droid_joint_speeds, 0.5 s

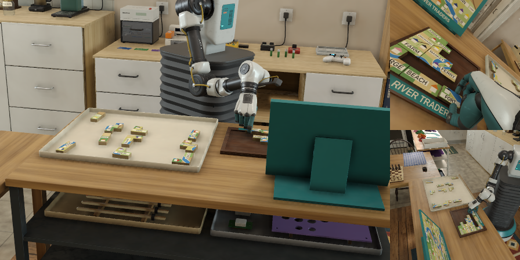R joints 24 9 94 -20 -92 52, 509 -366 16, 0 3 -100, 53 -85 -2, 13, tips 17 27 107, 18 65 108, 7 45 63, -10 44 55, -22 41 51. Torso joints 282. Base. Camera 1606 -1867 708, -63 69 -35, 73 68 3

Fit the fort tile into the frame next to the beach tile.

[0.00, -0.03, -0.01, -0.03, 0.02, 0.01, 0.83, 0.000, -0.026, 0.008, -0.005, 0.030, 0.012, 0.000, 0.000, 0.000, 0.000, 0.000, 0.000, 0.000, 0.000, 0.000, 0.000, 0.000, 0.000, 0.000]
